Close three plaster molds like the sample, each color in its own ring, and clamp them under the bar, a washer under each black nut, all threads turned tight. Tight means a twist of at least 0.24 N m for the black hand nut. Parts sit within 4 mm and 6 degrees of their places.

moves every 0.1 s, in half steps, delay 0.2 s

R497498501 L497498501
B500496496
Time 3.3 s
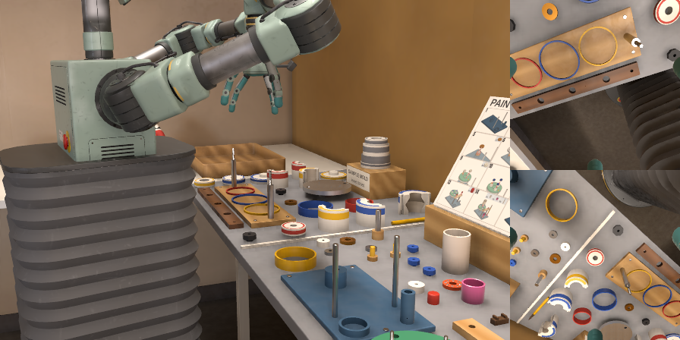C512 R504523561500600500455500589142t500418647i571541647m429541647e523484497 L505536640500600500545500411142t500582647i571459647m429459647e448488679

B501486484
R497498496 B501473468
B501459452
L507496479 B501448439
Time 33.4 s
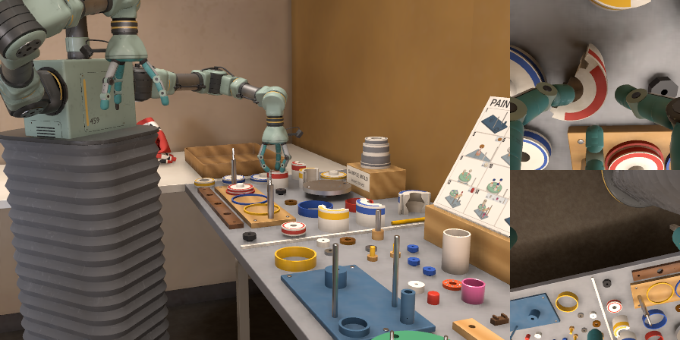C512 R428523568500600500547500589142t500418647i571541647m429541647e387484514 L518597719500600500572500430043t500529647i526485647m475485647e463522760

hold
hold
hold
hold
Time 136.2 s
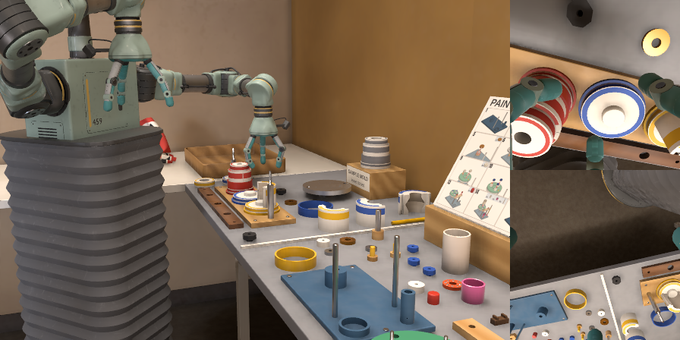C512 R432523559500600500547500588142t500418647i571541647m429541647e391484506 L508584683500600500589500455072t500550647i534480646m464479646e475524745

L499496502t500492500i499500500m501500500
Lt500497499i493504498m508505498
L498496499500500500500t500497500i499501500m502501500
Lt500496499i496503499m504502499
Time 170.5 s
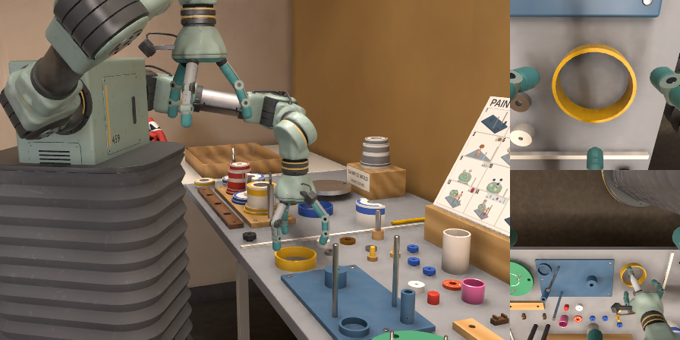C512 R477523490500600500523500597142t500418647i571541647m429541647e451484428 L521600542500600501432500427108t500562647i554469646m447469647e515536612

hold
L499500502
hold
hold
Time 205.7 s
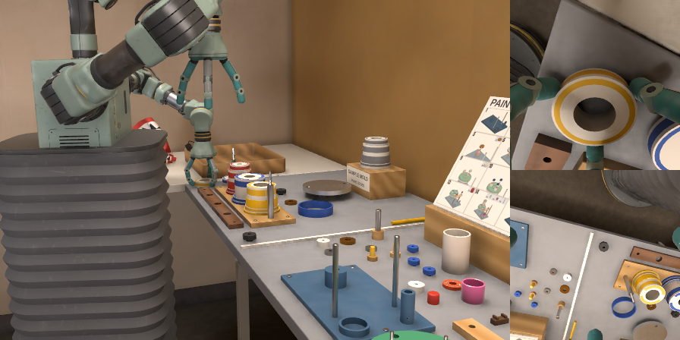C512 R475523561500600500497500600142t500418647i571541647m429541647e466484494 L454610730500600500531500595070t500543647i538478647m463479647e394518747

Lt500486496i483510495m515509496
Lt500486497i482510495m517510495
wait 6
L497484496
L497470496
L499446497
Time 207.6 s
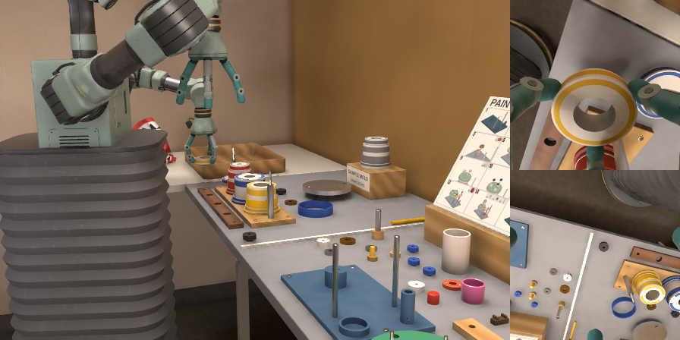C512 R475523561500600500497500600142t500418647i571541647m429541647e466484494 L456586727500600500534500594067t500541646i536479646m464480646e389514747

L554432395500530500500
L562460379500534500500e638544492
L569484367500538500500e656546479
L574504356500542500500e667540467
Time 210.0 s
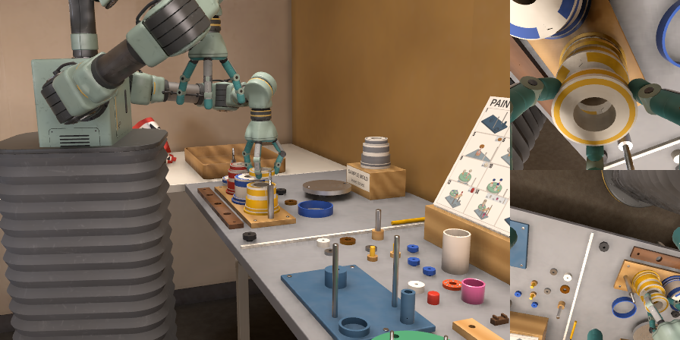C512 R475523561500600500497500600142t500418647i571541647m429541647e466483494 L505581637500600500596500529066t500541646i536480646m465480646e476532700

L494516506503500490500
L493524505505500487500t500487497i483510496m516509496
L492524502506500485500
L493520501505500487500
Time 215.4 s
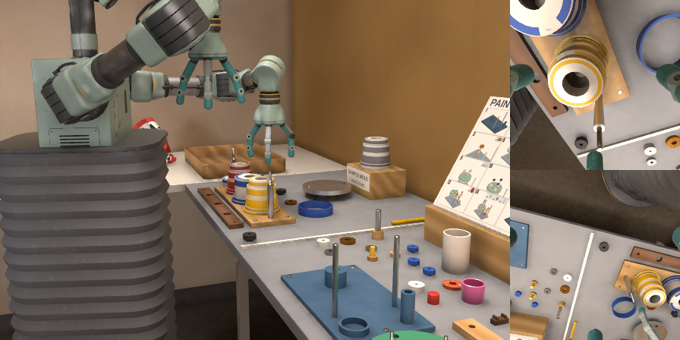C512 R475523561500600500497500600142t500418647i571541647m429541647e466483494 L513570639499600500590501543118t500567646i558467647m442466646e477524699

L627578513501436498500
L616594512501440498500
L592604510501452498500e521548423
L570606510501462498500e514548431
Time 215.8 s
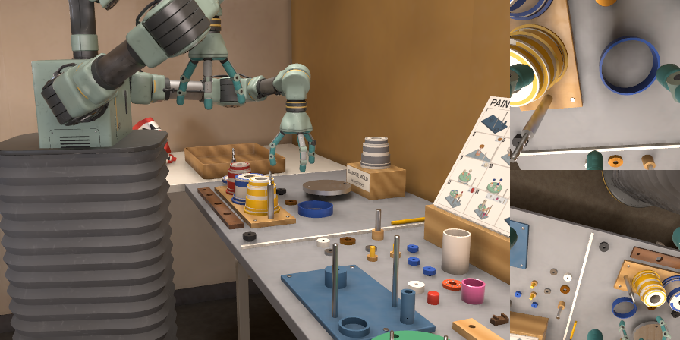C512 R475523561500600500497500600142t500418647i571541647m429541647e466484494 L532578640499600500572501570118t500568646i558467647m442466646e481527690

L544600507499476497500
L527588505499484497500
L512570502
L504552500
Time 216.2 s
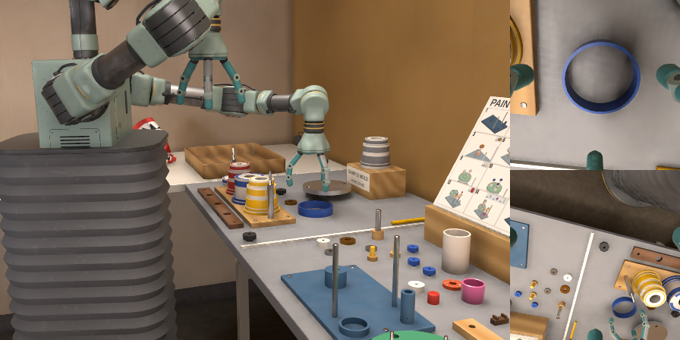C512 R475523561500600500497500600142t500418647i571541647m429541647e466483494 L543594641499600500557501582118t500568646i558466647m442466646e483534680

L500530500
L498516499501500498500
L497504501
hold
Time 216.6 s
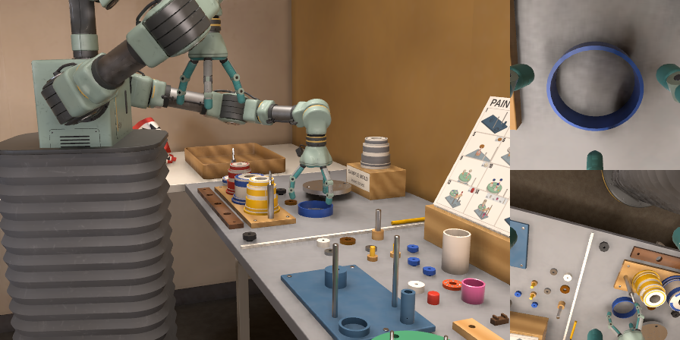C512 R475523561500600500497500600142t500418647i571541647m429541647e466484494 L544602641499600500555501584118t500568646i558466647m442466646e483540677

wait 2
L496502503
L496508503
L496520503
L497530501
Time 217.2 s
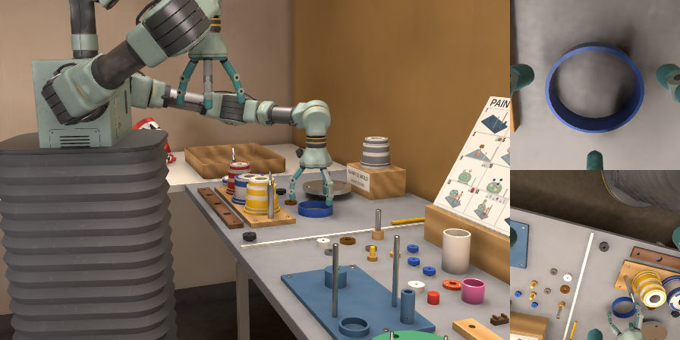C512 R475523561500600500497500600142t500418647i571541647m429541647e466484494 L545602642500600500555500584118t500568646i558466647m442466646e483540677

L497536501
L497536501
L497526501
L497518501
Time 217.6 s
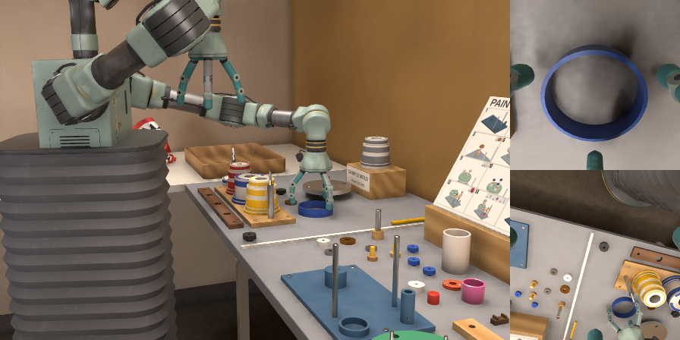C512 R475523561500600500497500600142t500418647i571541647m429541647e466484494 L544606642500600500555500584118t500568646i558466647m442466646e483542676

hold
hold
hold
hold
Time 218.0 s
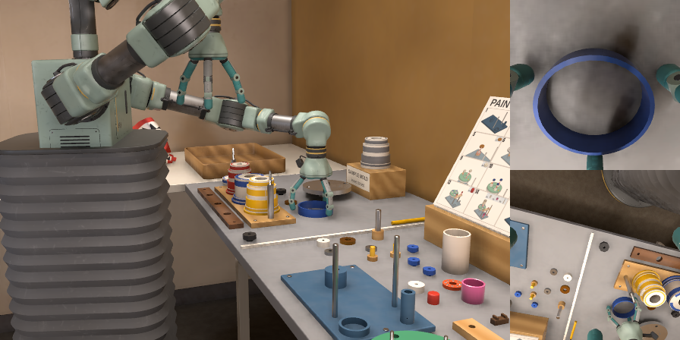C512 R475523561500600500497500600142t500418647i571541647m429541647e466484494 L545610642500600500555500584118t500568646i558466647m442466646e482545675

Lt500493500i496502500m504502500
Lm505503500
Li496503500
Li496503500m505503500
Li495503500m505503500
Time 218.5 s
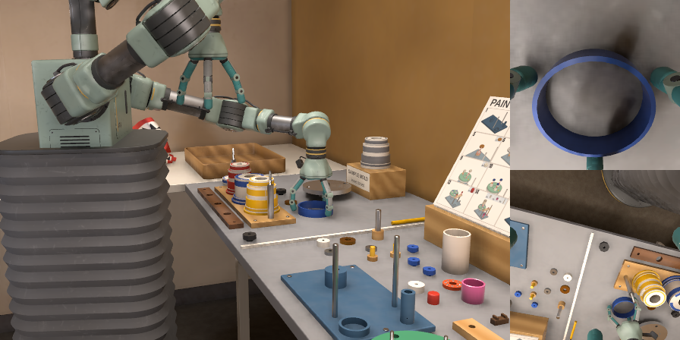C512 R475523561500600500497500600142t500418647i571541647m429541647e466484494 L545611642500600500555500584109t500562646i555468647m446468646e482545675

Lt500499500i495502500m505503500
Lt500497500i495502500m505503500
Lt500496500i500499500m501500500
Lt500501500i499500500m501500500
Lt500496500i491505500m509505500
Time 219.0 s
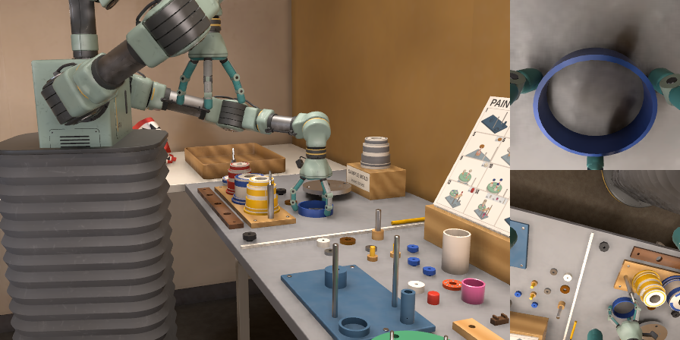C512 R475523561500600500497500600142t500418647i571541647m429541647e466484494 L545611642500600500555500584102t500560646i551471646m450471646e482545675

Lt500490501i484510500m516509500
Lt500485500i480511499m520511499
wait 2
L497486501
L496472503
L496446503
L494422503
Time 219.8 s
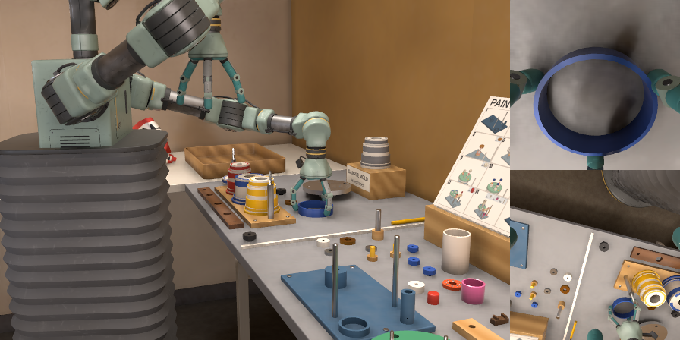C512 R475523561500600500497500600142t500418647i571541647m429541647e466484494 L545610642500600500555500584099t500558647i550472646m451473646e482545675

L489392503500502500500
L483370507500506500500
L471356512500510500500
L457354520500516500500
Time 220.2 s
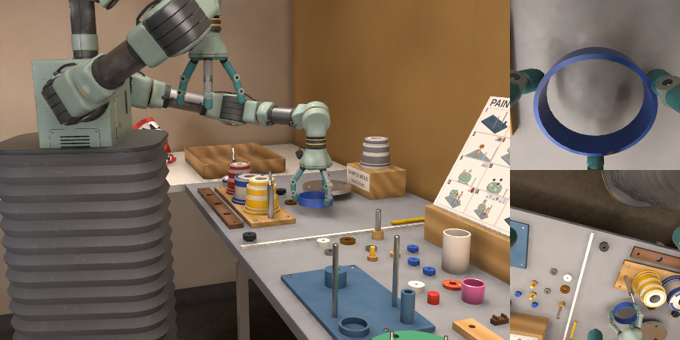C512 R475523561500600500497500600142t500418647i571541647m429541647e466484494 L544601642500600500555500584099t500558647i550472646m451473646e483539678

L439370529500522500500
L424394537499530502500
L409428544499536502500
L393460552499542502500
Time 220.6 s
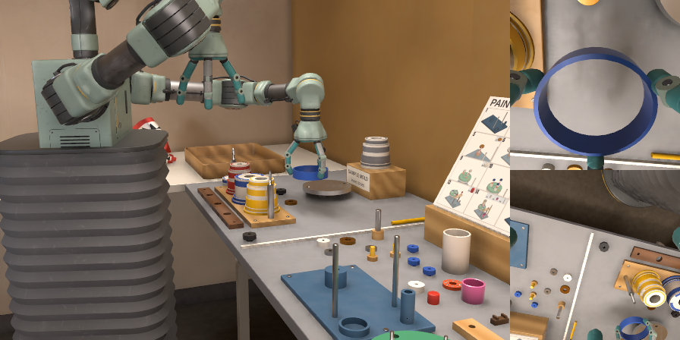C512 R475523561500600500497500600142t500418647i571541647m429541647e466484494 L540581644501600500560500580099t500558647i550472646m451473646e482527686

L377494561501550503500e442506605
L362520567501554503500e430522610
L360536568501556503500e422530608
L363542565499554502500e416534603
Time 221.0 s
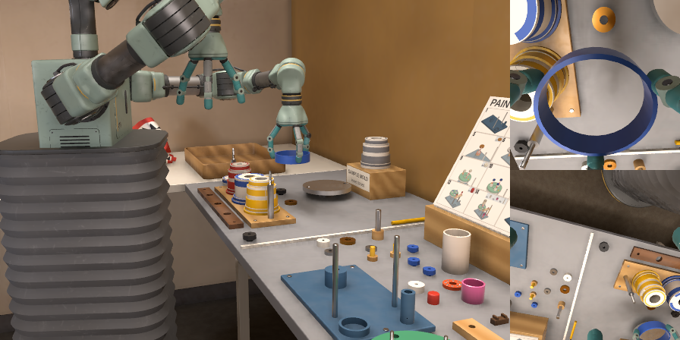C512 R475523561500600500497500600142t500418647i571541647m429541647e466484494 L526572651501600500575500566099t500558647i550472646m451473646e476523701

L381540557499548502500e423528586
L400534547499540502500
L425524535500530500500
L445516523502522501500
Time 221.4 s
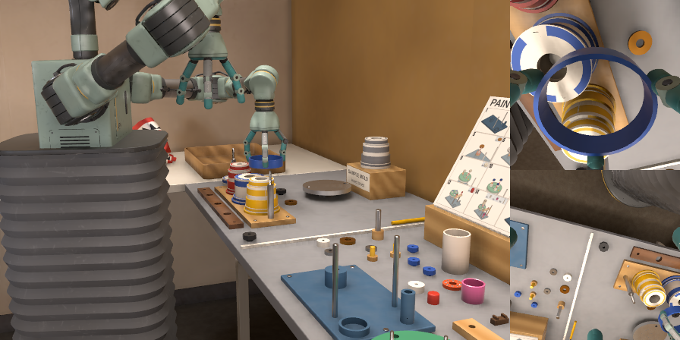C512 R475523561500600500497500600142t500418647i571541647m429541647e466484494 L506578661500600500590500543099t500558647i550472646m451473646e464527717

L466508513
hold
hold
hold
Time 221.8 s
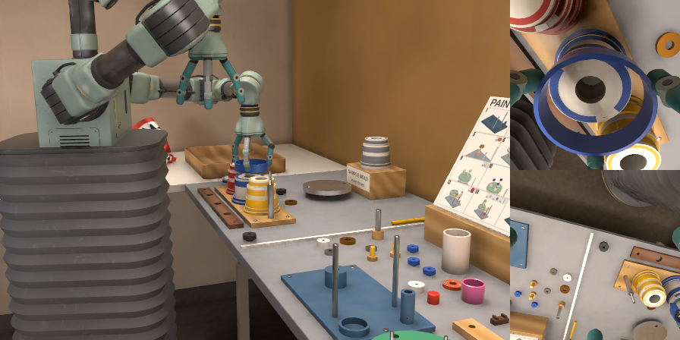C512 R475523561500600500497500600142t500418647i571541647m429541647e466484494 L496582666500600500595500530099t500558647i550472646m451473646e457529724

hold
L492508498500500496500
L489516494501500489500
L488522493503500486500
L491522495503500486500
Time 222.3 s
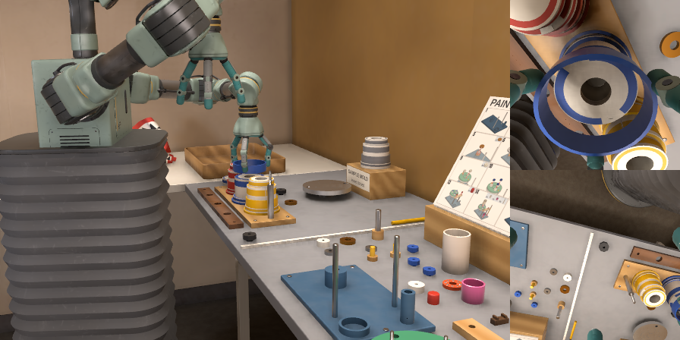C512 R475523561500600500497500600142t500418647i571541647m429541647e466484494 L495582666500600501596500529099t500558647i550472646m451473646e457529724

L493518496
L496514498
L500508500
L504504502
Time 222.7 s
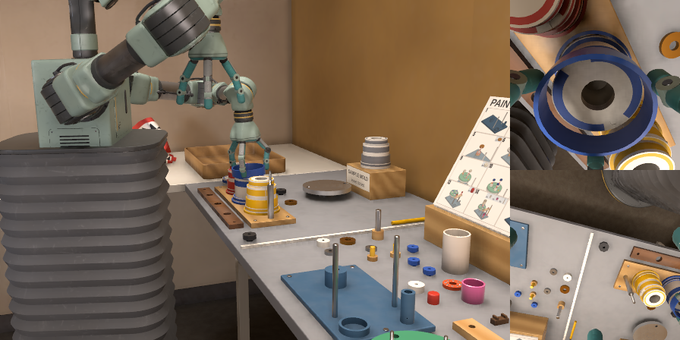C512 R475523561500600500497500600142t500418647i571541647m429541647e466484494 L494586665506600502595493529099t500558647i550472646m451473646e455531725

L505502503499500502500
L504502502500500504500
L502504501499500506500
L500506500498500508500
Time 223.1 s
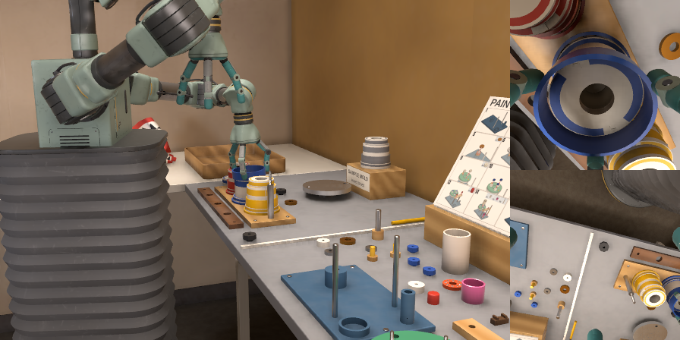C512 R475523561500600500497500600142t500418647i571541647m429541647e466484494 L495587666507600502595493529099t500558647i550472646m451472646e455532725

L500508500497500510500
L498510499
L498508499499500506500
hold
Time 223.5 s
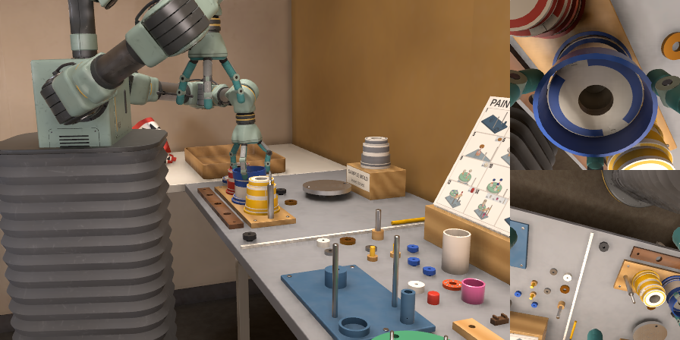C512 R475523561500600500497500600142t500418647i571541647m429541647e466484494 L495588666504600500596496529099t500558647i550472646m451472646e455532725

hold
hold
hold
L498506499504500502500
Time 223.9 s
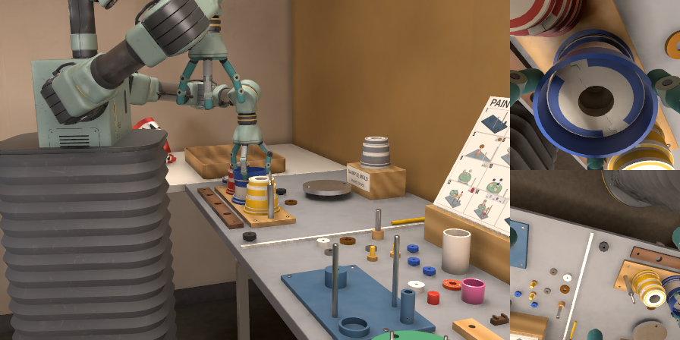C512 R475523561500600500497500600142t500418647i571541647m429541647e466484494 L495588666501600499596499529099t500558647i550472646m451472646e455533724

L498502499i479509499
L496488498
L496476500
L496468498
L496464498
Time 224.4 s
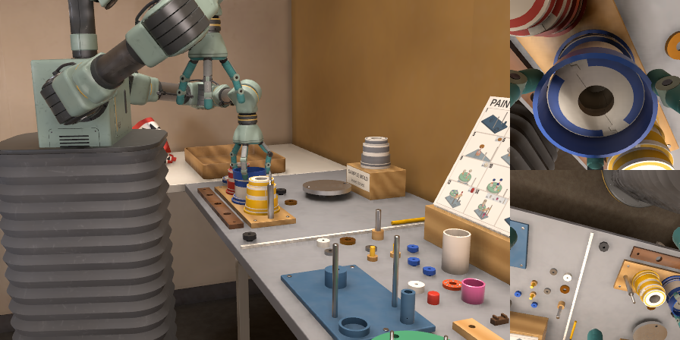C512 R475523561500600500497500600142t500418647i571541647m429541647e466484494 L495588666501600499596499529099t500558647i550472647m451472646e456532724

hold
hold
hold
hold
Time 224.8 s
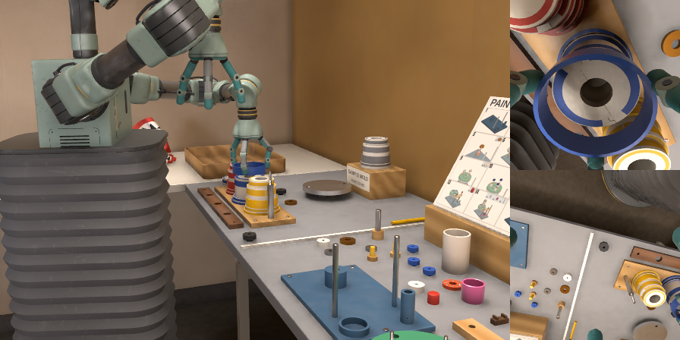C512 R475523561500600500497500600142t500418647i571541647m429541647e466483494 L495584665501600500596499529099t500558647i550471647m451473647e456530724

Li481511498m520510498
hold
L500498500
L504502502500500504500
L508508502500500509500
L508516502501500512500
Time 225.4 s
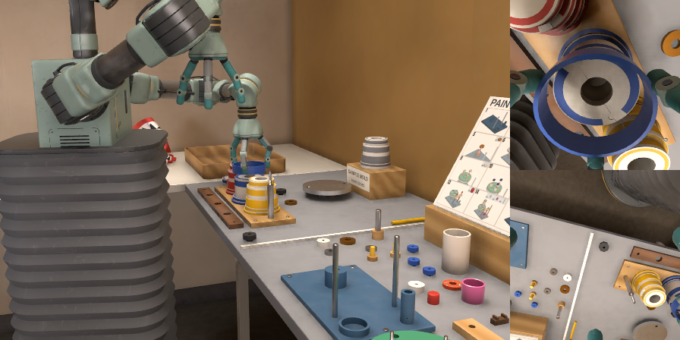C512 R475523561500600500497500600142t500418647i571541647m429541647e466484494 L495583666500600500596499529099t500558647i550472647m451473646e456529724

L506518501499500511500
L502518501
L498512499
L492508498
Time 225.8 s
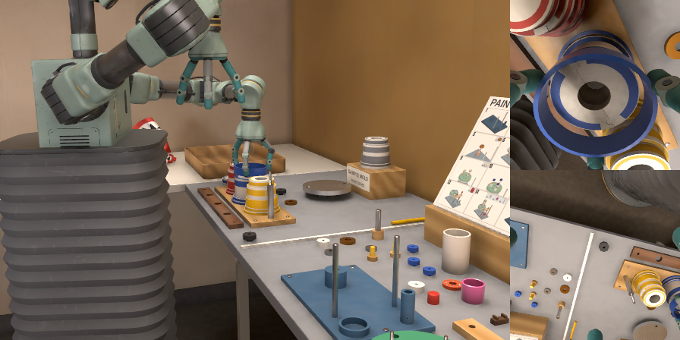C512 R475523561500600500497500600142t500418647i571541647m429541647e466484494 L496585666496600500596504529099t500558647i550472647m451473646e458530723

L490504497
L490502497501500498500
L494502499503500495500
L495502497502500492500
